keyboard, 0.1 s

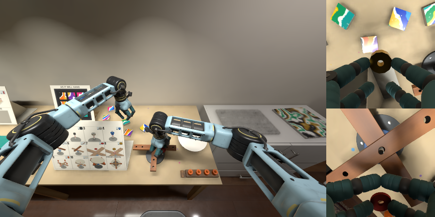R -15 565 282, 1 100 -1, 56 0 83, 0, tips 19 -6 109, 19 7 109, -19 16 109, -19 -16 109. L -222 490 455, -1 100 0, 94 1 -34, 26, tips 18 21 132, 19 -21 131, -19 -16 130, -19 15 130. Base. Head 0 43. Camera 697, 0 68 73, 100 0 0

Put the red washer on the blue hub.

R> a10 f5 w9 e2 L> x16
